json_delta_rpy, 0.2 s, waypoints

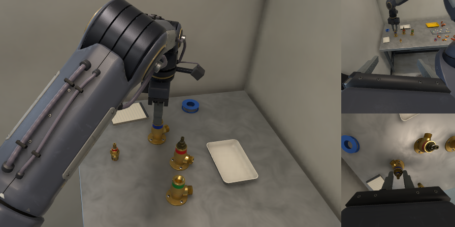R 530 -498 79, 0 0 -100, -98 19 0, 27. L 427 34 307, 12 -84 -52, -99 -4 -16, 110. Camera -165 -389 644, 77 -16 -62, -14 -99 7

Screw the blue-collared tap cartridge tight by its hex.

{"right": {"position": {"x": -0.1, "y": 0.1, "z": -0.7}, "rotation": {"roll": 0.0, "pitch": 0.1, "yaw": 27.8}}, "left": {"rotation": {"roll": 0.0, "pitch": -0.1, "yaw": 0.0}}}
